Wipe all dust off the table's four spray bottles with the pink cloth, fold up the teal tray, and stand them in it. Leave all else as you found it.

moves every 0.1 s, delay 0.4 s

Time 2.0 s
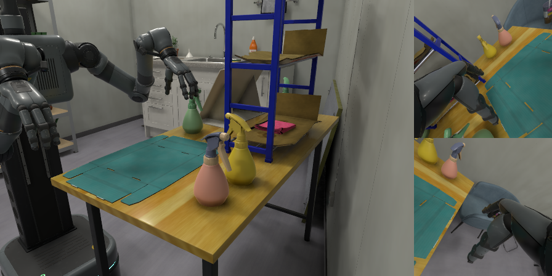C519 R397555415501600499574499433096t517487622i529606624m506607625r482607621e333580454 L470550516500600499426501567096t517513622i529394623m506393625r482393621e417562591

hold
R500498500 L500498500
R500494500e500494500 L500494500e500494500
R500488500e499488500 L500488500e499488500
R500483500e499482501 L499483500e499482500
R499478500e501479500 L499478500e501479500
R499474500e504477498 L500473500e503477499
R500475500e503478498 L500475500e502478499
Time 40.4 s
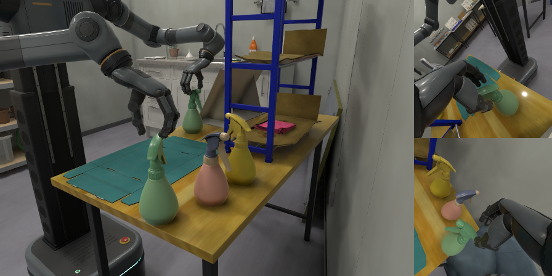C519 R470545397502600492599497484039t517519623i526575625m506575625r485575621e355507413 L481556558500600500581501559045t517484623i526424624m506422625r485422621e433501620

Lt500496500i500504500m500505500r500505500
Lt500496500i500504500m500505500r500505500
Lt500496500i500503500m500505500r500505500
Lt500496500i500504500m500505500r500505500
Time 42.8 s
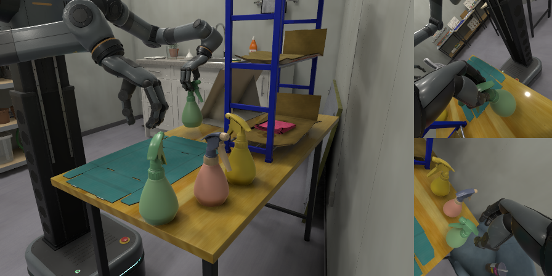C519 R463539400498600493597501476039t517519623i526575625m506575625r485575621e351507412 L479551552500600497579501561011t517467623i525439624m506440623r487444620e432501620

R476481509501508505500 L478506453493494499500
R476481508501508505500 L478506454493494499500
R477482507501508504500 L478506453493494499500
R477484504501506503500 L478506453493494499500
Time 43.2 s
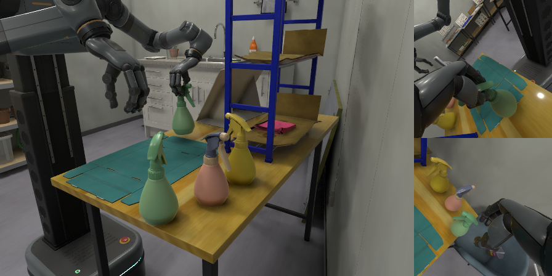C519 R451530404490599494593507463039t517519623i526575625m506575625r485575621e346505409 L469553529503599488573506568010t517466623i525439625m506440624r487444620e432508617

R476486502500505502500e486493495 L478506453493494499500
R475489498500504501500 L480504453494495499500
R475491495 L481502452496495499500
R475495490501500498500 L485498450500496500500
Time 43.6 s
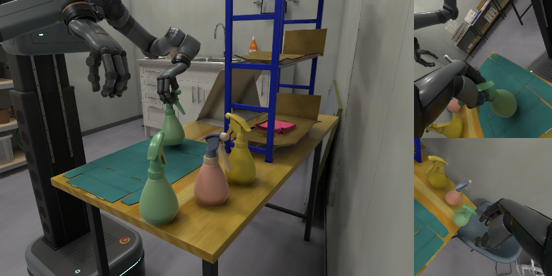C519 R441523406485599497587512453039t517519623i526575625m506575625r485575621e341503408 L459556508505598480567512574010t517466623i525439625m506440624r487444620e432516610

R475498487501499497500 L489494449503498501500
R474500484500497496500 L493491448505499501500
R474501482500497495500 L495489448507500501500e523507442
R473502481500497494500 L495488448508500502500
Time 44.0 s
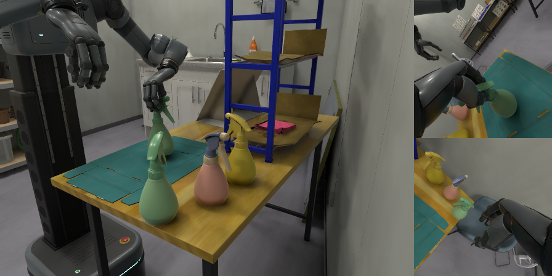C519 R431519404485599497586511450039t517519623i526575625m506575625r485575621e332502407 L452557488506597476561515578010t517466623i525439625m506440624r487444621e436524599

R473503482500496494500 L494487448508500502500
R473503482500496494500 L495489448508500502500
R474502481500496494500 L496492450508500502500
R477502483500497495500 L496501463506500501500
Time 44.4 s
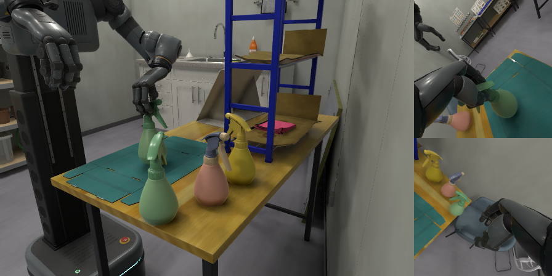C519 R420519397493600497589505454039t517519623i526575625m506575625r485575621e315501409 L449553466503599487561508579010t517466623i525439625m506440624r487444620e447527574

R480502486500497496500 L497510477503500501500
R484501490500498496500 L500516491
R488501493500498497500 L501516499
R493500496 L500512502
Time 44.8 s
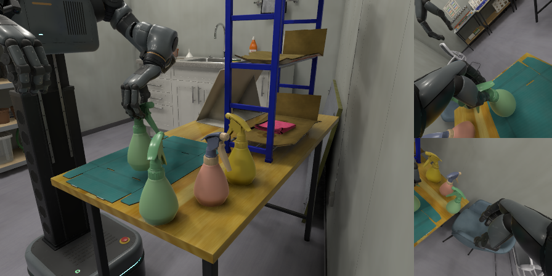C519 R410521389501600497591497459039t517519623i526575625m506575625r485575621e303501414 L447550447501600498561501579010t517466623i525439625m506440624r487444620e452523554

L500508501
L500506500
L500504500
hold
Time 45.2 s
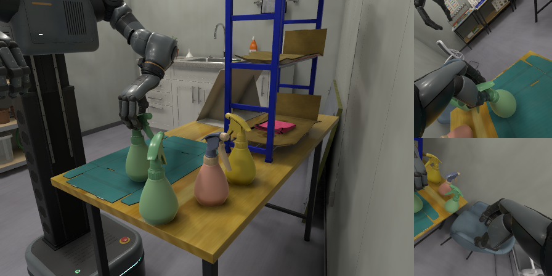C519 R404521385507600497592493462039t517519623i526575625m506575625r485575621e295502419 L447557443500600500561500580010t517466623i525439625m506440624r487444620e450523547

hold
hold
L500499500
hold
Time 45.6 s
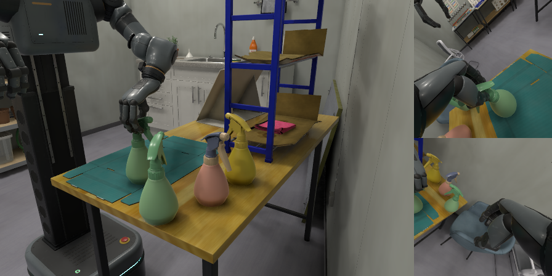C519 R404521385507600497592493462039t517519623i526575625m506575625r485575621e295502419 L447559443500600499560501580010t517466623i525439624m506440624r487444620e450523547

hold
hold
hold
R500500500 L500500500t503482494i499512496m500504498r500502500
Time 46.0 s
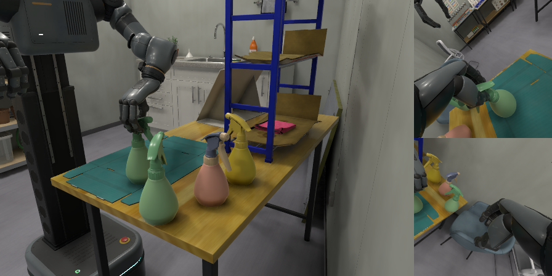C519 R404521385506600497592493462039t517519623i526575625m506575625r485575621e295502419 L447559443500600500561500580010t517466623i525439624m506440624r487444620e450523547

Lt500498500i500501500m500501500r500501500
Lt500501500i500499500m500499500r500499500
Lt500501500i500499500m500498500r500498500
Lt500501500i500498500m500497500r500497500
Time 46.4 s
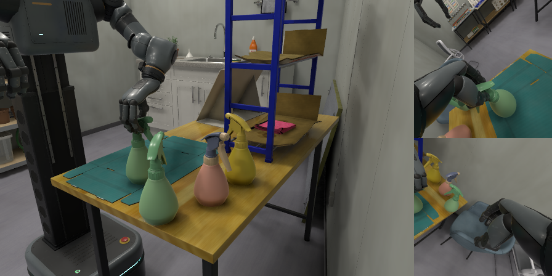C519 R404521385506600497592493462039t517519623i526575625m506575625r485575621e295502419 L447559443500600500561500580010t517467623i525439625m506440624r487444621e450523547

Lt500502500i500498500m500497500r500497500
Lt500508499i501492499m500492500r499488500
Lt500514500i501489500m500488501
Lr499490500
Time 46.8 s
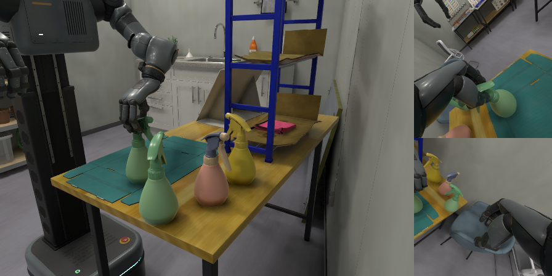C519 R404521385506600497592493462039t517519623i526575625m506575625r485575621e295502419 L447559443500600500561500580015t517469623i525437625m506438624r486442621e450523547

L500500500t500506500r499492500
Lt500501500
Lt500499500
L500498500
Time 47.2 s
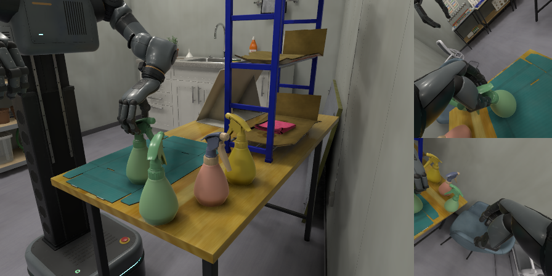C519 R404521385506600497592493462039t517519623i526575625m506575625r485575621e295502419 L447559443500600500561500580034t517479623i526428625m506428625r485431621e450523547

L500495500
L500489500
L499481501
L500474500
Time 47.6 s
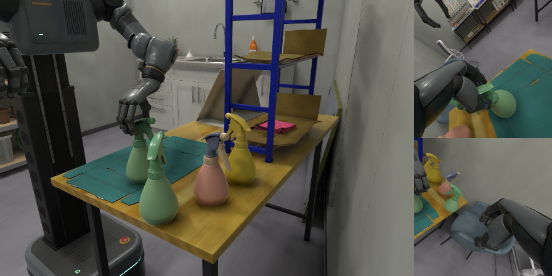C519 R404521385506600497592493462039t517519623i526575625m506575625r485575621e295502419 L447559443500600500561500580040t517482623i526426625m506425625r485425621e450523547

L500471500
L500475500
L500487500
hold
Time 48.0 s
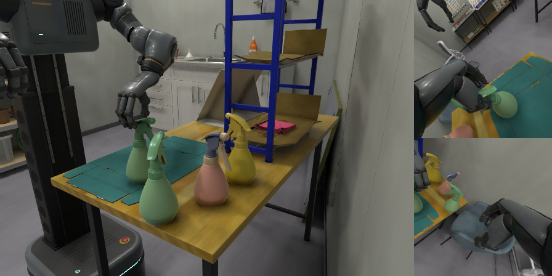C519 R404521385506600497592493462039t517519623i526575625m506575625r485575621e295502419 L447553443500600499561500580040t517482623i526426625m506425625r485425621e451522547

hold
hold
L506501508500493499500t500504501i500495500m500495500r500495500
L514503518499485499500t500510501i501489500m500489500r499490500
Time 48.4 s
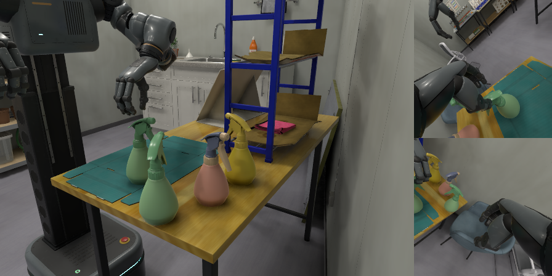C519 R404521385506600497592493462039t517519623i526575625m506575625r485575621e295502419 L447545443500600500561500580040t517482623i526426625m506425625r485425621e453520546

L523505528498477498500t500515500i501485500m500485500r499485500
L529506535498471498500t500517500i502483500m500483500r499484500
L532506539498468498500r499488500
L532507539498467497500
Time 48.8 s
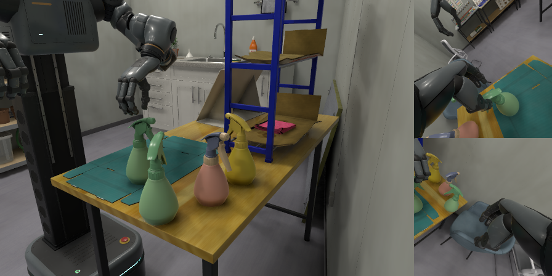C519 R404522384506600497592493462039t517519623i526575625m506575625r485575621e295502419 L450545446501600499552500586049t517486624i526421625m506420625r484420621e453521551

L531508538499467497500e476513537
L530510538498467497500
L527515539498468497500
L524521539498469497500
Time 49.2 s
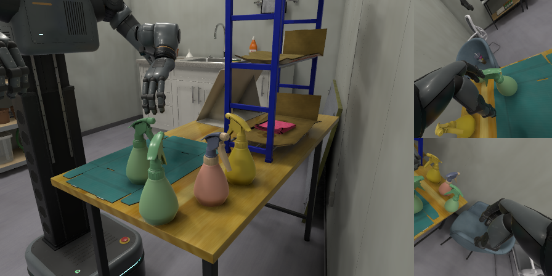C519 R404521385506600497592493462039t517519623i526575625m506575625r485575621e295502419 L463548462505600497508503600082t517502624i528404625m506404625r483404621e447527571

L519527539498469497500
L516532539498470497500
L514535539499470497500
L514536539499470497500
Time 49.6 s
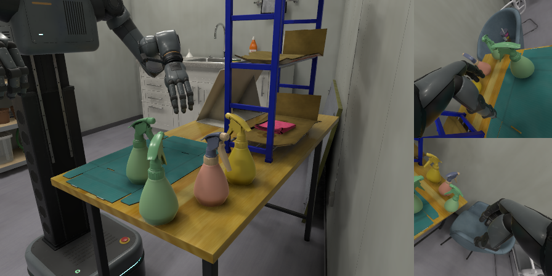C519 R404521385506600497592493462039t517519623i526575625m506575625r485575621e295502419 L475554479509600497461507592083t517503624i528404625m506404625r483403621e434532584

L514536539498470497500
L515536539498470497500
L515535539498471497500
L516533538498472496500
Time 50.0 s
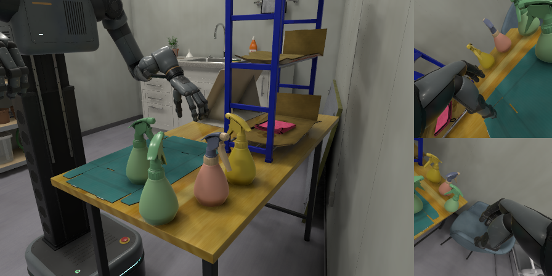C519 R404521385506600497592493462039t517519623i526575625m506575625r485575621e295502419 L482568496514599499425511565083t517503624i528404625m506404625r483403621e416537591

L520525536498476495500
L526513533498481493500
L533499530497488491500e502500501
L538487526497493489500e509498507
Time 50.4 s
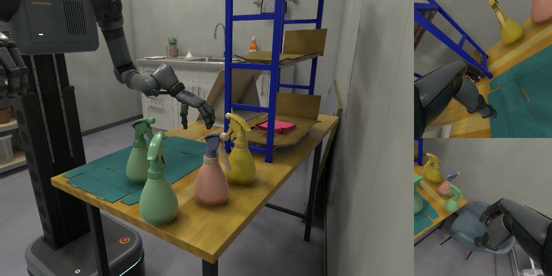C519 R404521385506600497592493462039t517519623i526575625m506575625r485575621e295502419 L490582513518598502405517526083t517503624i528404625m506404625r483403621e400540588

L541480525498496487500e512498507
L542479525498497487500e513497505
L542479525498497487500e514497504
L541479523498497488500
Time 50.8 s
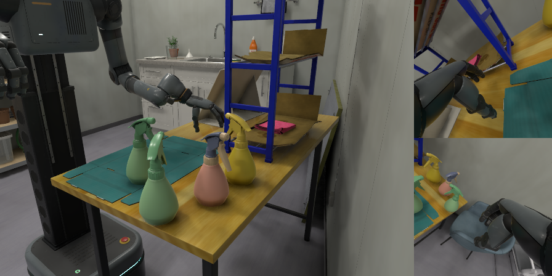C519 R404521385506600497592493462039t517519623i526575625m506575625r485575621e295502419 L504582527530595502405530506083t517503624i528404625m506404625r483403621e400540588

L533483519498498490500
L524488514498499492500
L512493507
L503498502
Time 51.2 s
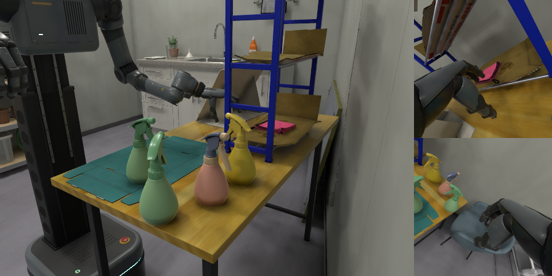C519 R404521385506600497592493462039t517519623i526575625m506575625r485575621e295502419 L522573537547588501412547500083t517503624i528404625m506404625r483403621e406539590

hold
L500500500
L502500500
L510500498
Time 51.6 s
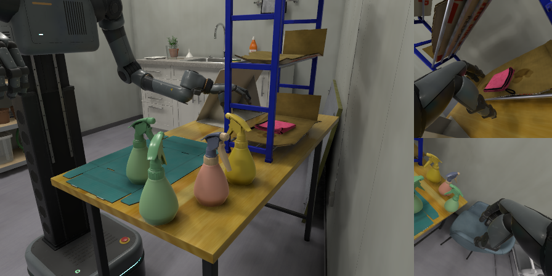C519 R404521385506600497592493462039t517519623i526575625m506575625r485575621e295502419 L529569541553585500415553499083t517503624i528404625m506403625r483403621e408539590

L519501495500499500500
L531502492
L541503489500500500500e536497482
L545502489e540494480
L545502489e539492477
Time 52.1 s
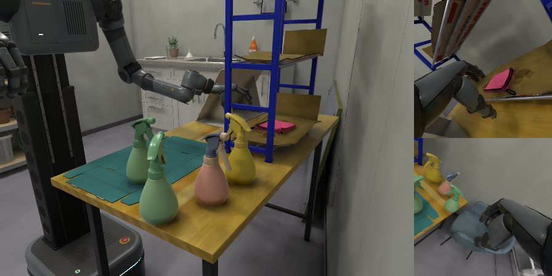C519 R404521385506600497592493462039t517519623i526575625m506575625r485575621e295502419 L531569541553585500415553499083t517503624i528404625m506403625r483403621e410539589

L539502491500500501500e534490478
L534503491500502502500e531488481
L524508494501505508500
L516512498502508514500
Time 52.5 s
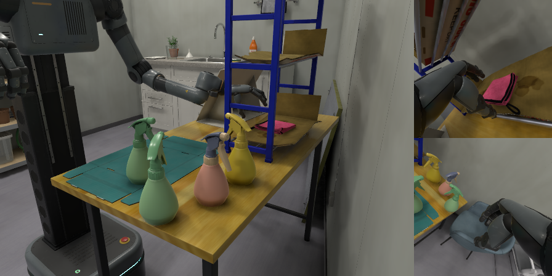C519 R404521385506600497592493462039t517519623i526575625m506575625r485575621e295502419 L549571536553585501415553498083t517503624i528404625m506403625r483403621e428537579

L509515500502511518500
L505516501502512519500
L502514501502514518500
L502510501502515516500
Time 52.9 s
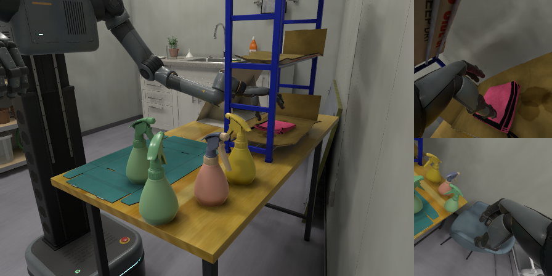C519 R404521385506600497592493462039t517519623i526575625m506575625r485575621e295502419 L562574532545589499411545503083t517503624i528404625m506403625r483403621e441531574

L501507501503517513500
L501506500503518510500
L501504500502515508500
L501502500501511506500
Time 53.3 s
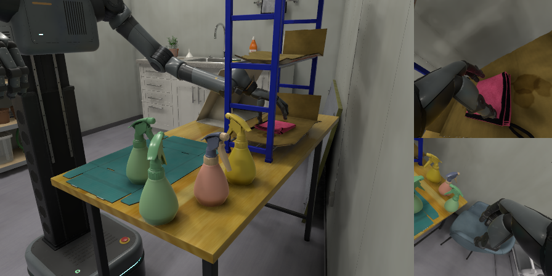C519 R404521385506600497592493462039t517519623i526575625m506575625r485575621e295502419 L563581533520598496405520523083t517503624i528404625m506403625r483403621e452521577

L500501500501506503500
hold
L499499500
Lt500498500i500501500r500504500
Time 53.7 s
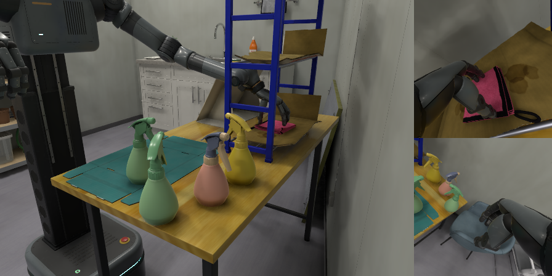C519 R404521385506600497592493462039t517519623i526575625m506575625r485575621e295502419 L563583533506600497411506545083t517503624i528404625m506403625r483403621e459513575

Lt500494501i500504501m500502500r500505500
Lt500502500i500499500m500499500r500499500
L500503500t500502499m500500499
L500505500t500503499i500498499
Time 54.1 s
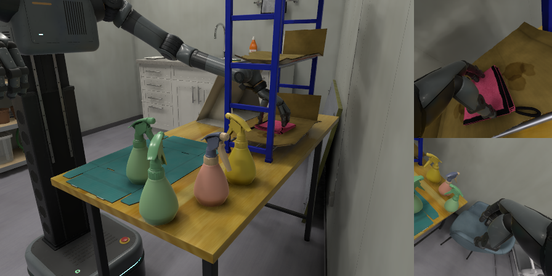C519 R404521385506600497592493462039t517519623i526575625m506575625r485575621e295502419 L563583532504600498413505548083t517503624i528404625m506403625r483403621e459512574

L500506500
L500505499
L500506500
L499508500
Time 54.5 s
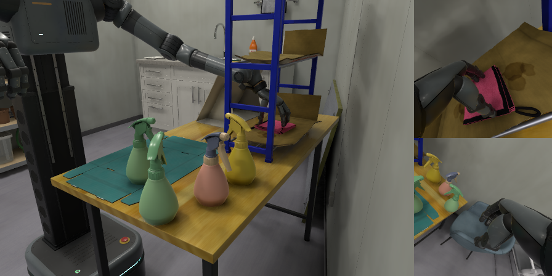C519 R404521385506600497592493462039t517519623i526575625m506575625r485575621e295502419 L563584533504600498412505548082t517502624i528404625m506404625r483404621e459512574

L499510500
L500500501m500499501
L500500501i500499500
Lt501500500
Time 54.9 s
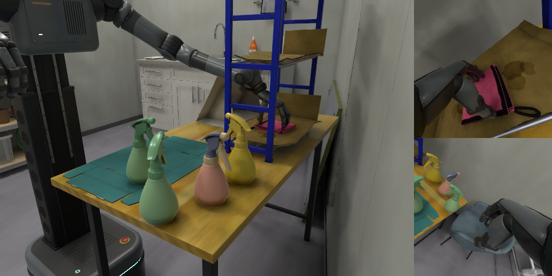C519 R404521385507600497592493462039t517519623i526575625m506575625r485575621e295502419 L564585532504600498412505548083t516504623i528404625m506404624r483403621e460512572

Lt501500500
hold
hold
L499503501t500494500i499505500m500504499r500505500
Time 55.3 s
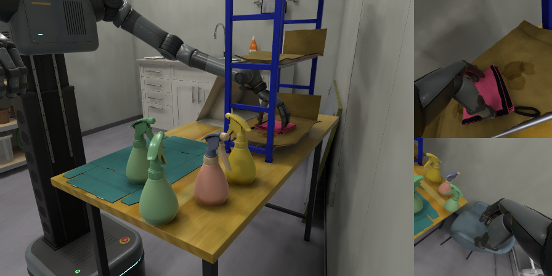C519 R404521385506600497592493462039t517519623i526575625m506575625r485575621e295502419 L564585532504600498412504548083t517504623i528404625m506403625r483403621e460512572

L499504501
Lt500494500i499505500m500505500r500505500
L500504500t500493500i499506500m500506500r500505500
L500505500t500493500i499506500r500505500
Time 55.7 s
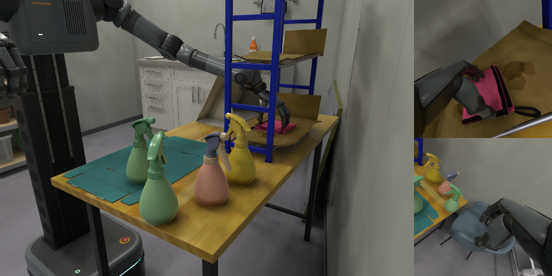C519 R404521385507600497592493462039t517519623i526575625m506575625r485575621e295502419 L563585532504600498413505548084t517504623i528403625m506403625r483403621e460512572

L500505500t500493500i499506500m500505500r500505500
Lt501493500i499506500m500505500r500505500
L500506500t501492501i499506500m500505500r500505500
Li499506500m500505500r500505500
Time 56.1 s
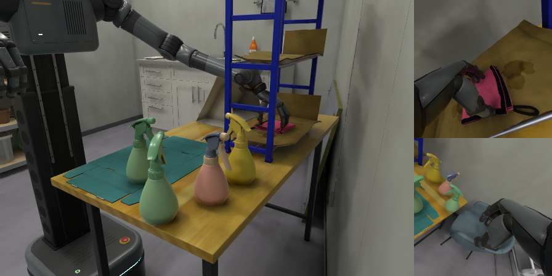C519 R404521385507600497592493462039t517519623i526575625m506575625r485575621e295502419 L563585533504600498412505548074t516499623i528409625m506408624r483409621e460512572

Lt501493501i499505500m500505500r500505500
Li499505500m500505500r500505500
Li500505500m500505500r500505500
Li500505500m500505500r500505500
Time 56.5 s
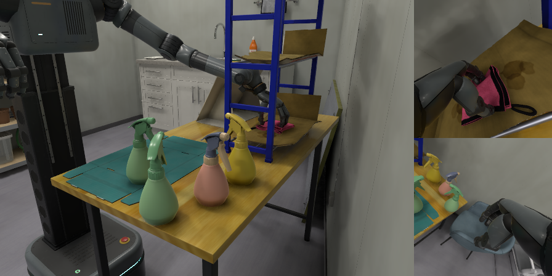C519 R403521385507600497592493462039t517519623i526575625m506575625r485575621e295502419 L563586532504600498413505548064t516495623i527415624m506414624r484416621e460512572

Lt501495500i500505500m500505500r500505500
Li500505500m500505500r500505500
Lt501500500i500505500m500505500r500505500
Li500505500m500504500r500505500
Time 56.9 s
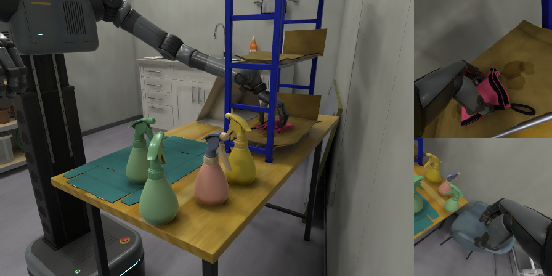C519 R403521385507600497592493462039t517519623i526575625m506575625r485575621e295502419 L563585532504600498413505548056t516492624i527420625m506419624r485423621e460512572

Li500505500m500504500r500505500
Li500505500m500504500r500505500
L499507502i500505500m500504500r500505500
Li500505500m500504500r500505500
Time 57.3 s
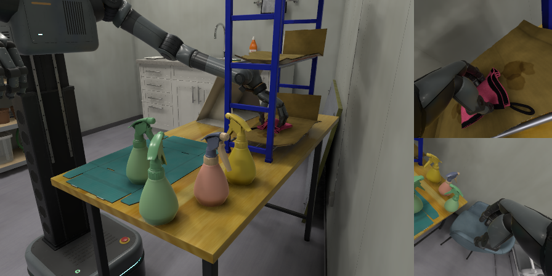C519 R403521385507600497592493462039t517519623i526575625m506575625r485575621e295502419 L564585532504600498413505548050t516491623i526425625m506425624r485429621e460512572

L499507502500500501500i500505500m500504500r500505500
Li499505500m500504500r500505500
Li499506500m500504500r500505500
Li499506499m500504500r500505500
